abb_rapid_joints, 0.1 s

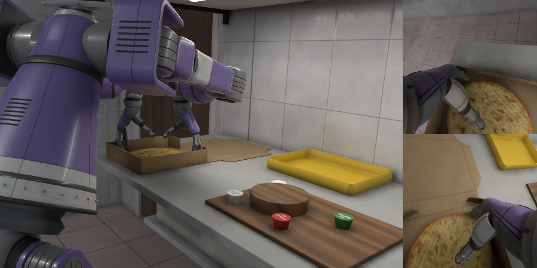R joints 100 26 -83 79 68 -90 138, 574 -83 61, 1 50 -87, 10 -86 -49, 96, tips 15 -12 123, 21 106 124, 4 116 123, -12 107 122. L joints 96 25 -78 83 65 -95 155, 556 71 62, 12 -49 -86, 10 -86 50, 96, tips 15 12 123, 21 -106 124, 4 -117 123, -13 -107 122. Torso joints 424. Base. Camera -681 -506 381, 94 26 -21, 27 -96 3
T_ROB_R: MoveAbsJ [99.7,25.6,-82.7,78.8,67.6,-90.1,138.0], vmax, fine, tool0;
T_ROB_R: g_MoveTo 96.0;
T_ROB_R: Set_thumb [14.9,-12.3,122.7];
T_ROB_R: Set_index [21.2,106.4,123.8];
T_ROB_R: Set_middle [4.2,116.3,123.2];
T_ROB_R: Set_ring [-12.4,106.9,121.7];
T_ROB_L: MoveAbsJ [96.1,25.0,-78.3,83.5,65.2,-95.4,154.8], vmax, fine, tool0;
T_ROB_L: g_MoveTo 96.0;
T_ROB_L: Set_thumb [14.9,12.1,123.0];
T_ROB_L: Set_index [20.9,-105.5,124.3];
T_ROB_L: Set_middle [4.3,-117.2,123.0];
T_ROB_L: Set_ring [-12.5,-107.3,121.7];
Set_torso [423.5];
Set_base [0.0,0.0,0.0];

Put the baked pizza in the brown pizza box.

T_ROB_R: MoveAbsJ [103.1,26.8,-82.4,81.0,70.4,-92.5,138.5], vmax, fine, tool0;
T_ROB_R: Set_thumb [15.0,-12.4,122.7];
T_ROB_R: Set_index [21.2,106.8,123.6];
T_ROB_R: Set_middle [4.2,107.6,125.2];
T_ROB_R: Set_ring [-12.5,107.1,121.7];
T_ROB_L: MoveAbsJ [98.6,25.7,-76.7,85.4,67.1,-98.7,155.0], vmax, fine, tool0;
T_ROB_L: Set_thumb [14.9,12.5,123.5];
T_ROB_L: Set_index [21.0,-105.5,124.5];
T_ROB_L: Set_middle [4.1,-108.6,125.1];
T_ROB_L: Set_ring [-12.6,-107.5,121.6];
